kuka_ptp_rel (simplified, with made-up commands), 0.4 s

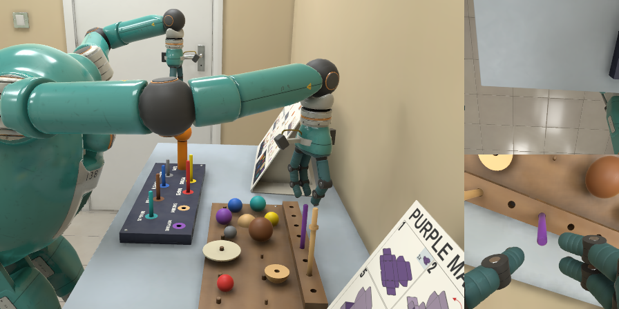R joints 110 49 -72 58 93 -96 -80, 640 -204 145, 0 0 -100, -41 91 0, 28, tips 0 -23 145, 12 22 147, -12 22 147. L joints 133 132 -93 126 -71 104 -67, 283 460 216, 0 0 -100, 0 -100 0, 126, tips 0 75 145, 12 -74 147, -12 -74 147. Torso joints 417. Base. Camera 482 -1042 508, 0 95 -32, 100 1 3

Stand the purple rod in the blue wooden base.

R: PTP_REL {A1 -2.69, A2 -0.57, A3 -1.97, A4 0.59, A5 -0.19, A6 4.03, A7 0.24}
R: GRIP(28.5)
L: PTP_REL {A1 -0.11, A2 -0.02, A3 -0.23, A4 0.04, A5 -0.12, A6 -0.19, A7 -0.03}
SET_torso({t1 0.8})
